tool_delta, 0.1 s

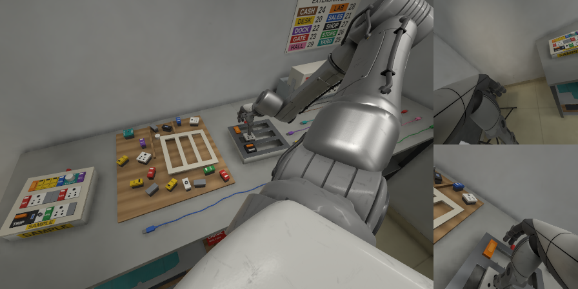R 132 564 666, -2 100 5, -28 -5 96, 75, tips 11 5 134, 26 96 135, 7 97 135, -11 44 71. L -623 332 -311, 0 100 0, 79 0 -61, 104, tips 9 10 133, 25 -112 135, 6 -113 135, -11 -113 131. Base. Head -52 46. Camera 643, 0 72 69, 100 0 0

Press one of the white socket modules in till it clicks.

R501499511500500500501t500500500i500500500m500500500r500500500 L499500500500500500500 B500500500 E501500
